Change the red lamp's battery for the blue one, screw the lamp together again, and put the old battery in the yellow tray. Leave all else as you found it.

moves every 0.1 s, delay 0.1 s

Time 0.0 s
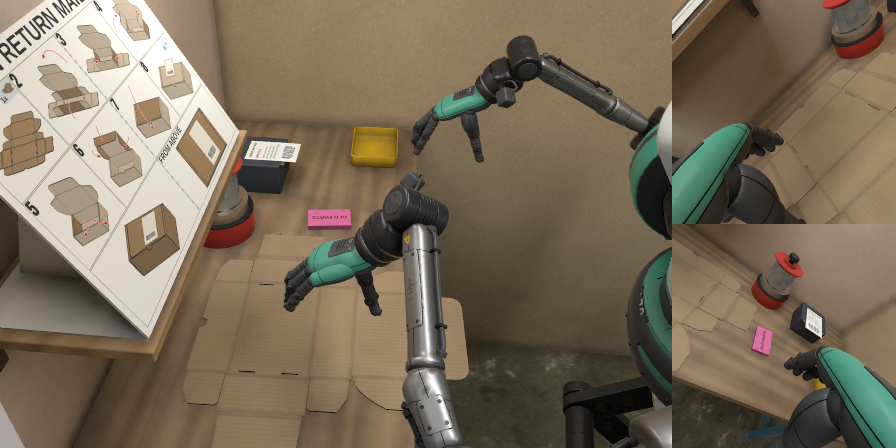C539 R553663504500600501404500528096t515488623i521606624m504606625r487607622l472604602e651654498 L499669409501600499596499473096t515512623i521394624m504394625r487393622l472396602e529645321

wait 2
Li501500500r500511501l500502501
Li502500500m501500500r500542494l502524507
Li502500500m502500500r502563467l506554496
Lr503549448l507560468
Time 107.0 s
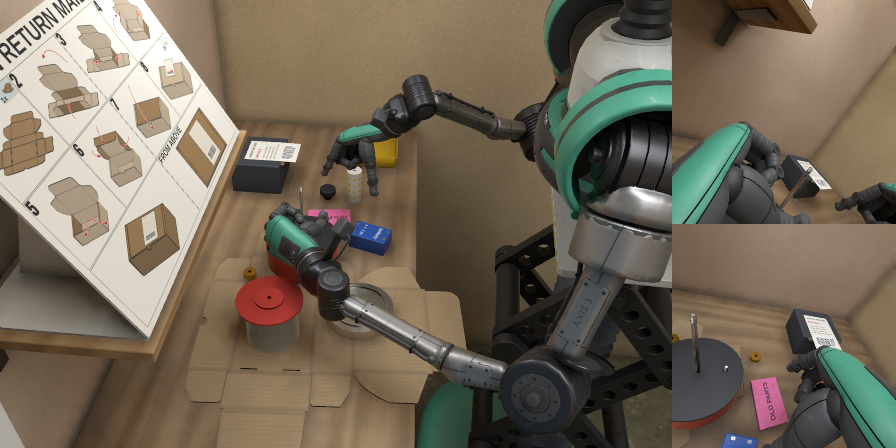C539 R506680504485597481419500559071t515488623i516604624m506543578r490540566l479539560e605669530 L484673471518517597595523478018t515497624i520465572m506465573r491463559l478462555e564666369

Rt500511501i500493501m500500499 L498500507
Rt500514501i500489501 L494500516
Rt500512496i500492499 L491500523t500499500
Rt500512490i500495498 L489500525t500500501e484500517
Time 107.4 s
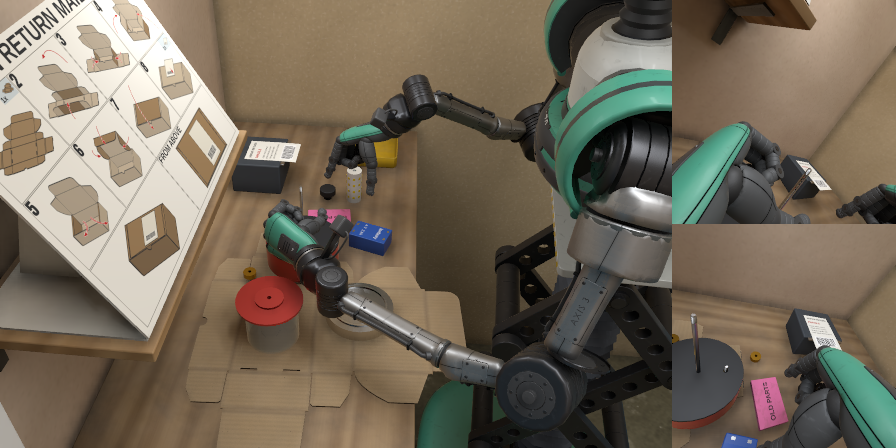C539 R506680504485597481419499559055t515499624i515595627m506543575r490540566l479539560e605669530 L483673474519517597595523478017t515497624i520465572m506465573r491463559l478462555e563666371

Rt500512483i499493490 L491500525e485500516
Rt500509486i500489482 L494499524t500501500e488500516
Rt500508492i501490484 L498499521e493500513
Rt500503498i501491492 L502499517e496500510
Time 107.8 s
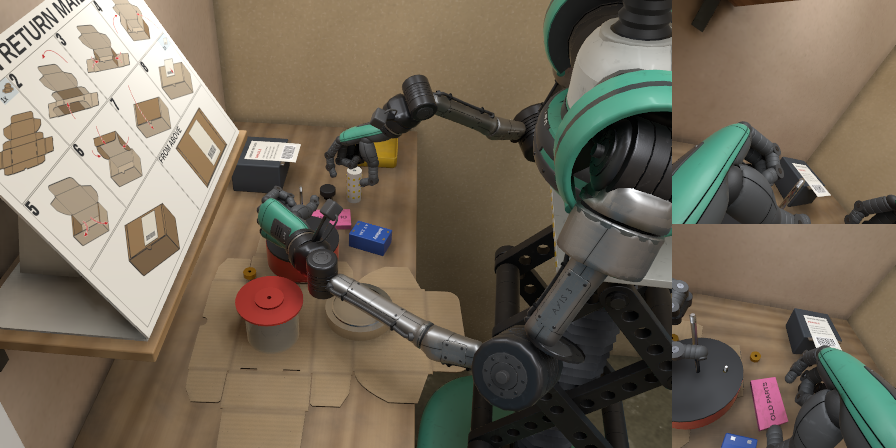C539 R506680504485597481419500559032t516515609i515581616m506543575r490540566l479539560e605669530 L479673484519517597595523478018t515497625i520465572m506465573r491463559l478462555e557666379

Rt501504499i501496498 L505500512t500502500e499501505
Rt500501500i500499500 L506500508t500501500e501501502
Rt500505499i500496499m500500498r500500499l500500499 L505500505e502501500
Rt500501500i500499500m500500499r500500501l500501500 L503500502t500499500e502500500
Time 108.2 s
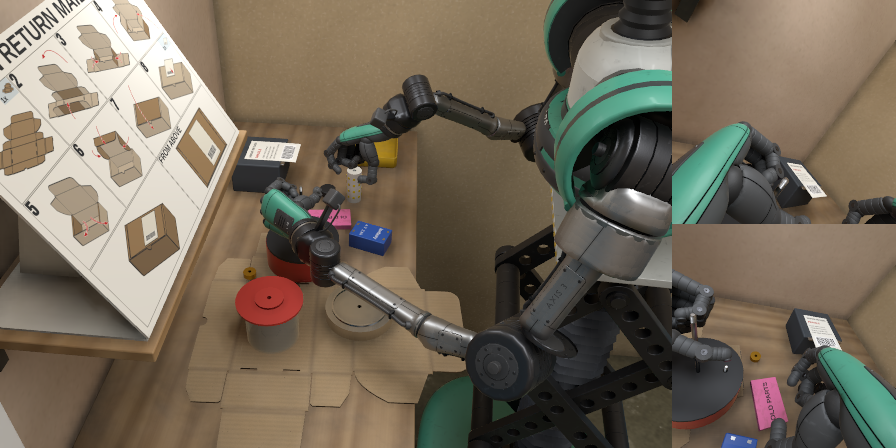C539 R506680504485597481419500559024t516520606i516574607m506543575r490540566l479539560e605669530 L481673490518518597595524478019t515499624i520465572m506465573r491463559l478462555e556667381

Rt501503499i501495499m500500499r500500499l500500499 L502500500t500499500e501500499
Rt501499500i500501500m500500501r500500501l500500501 Le501500499
Rt500499500 Lt500502500
hold
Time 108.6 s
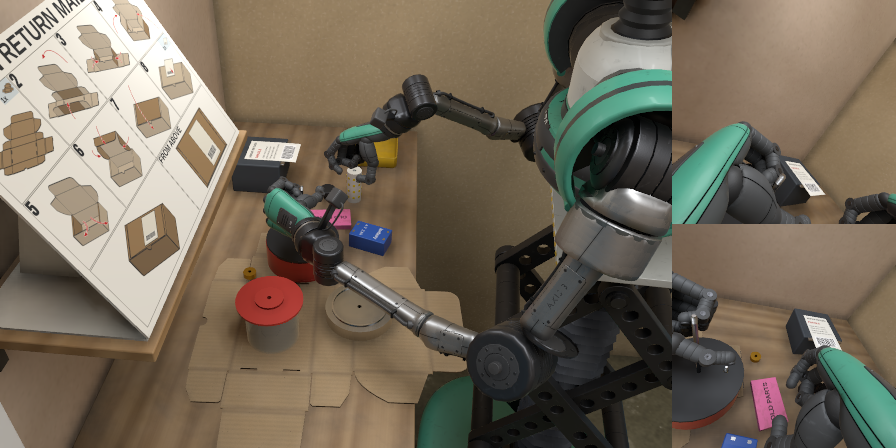C539 R506680504485597481419500559021t517522606i517572607m506543574r490540566l479539560e605669530 L482673490518518597595523478018t515498624i520465572m506465573r491463559l478462555e557667381

Lt500504500i501500500
Lt499494501
Lt498480502
Lt497478502
Lt499478501i499500500
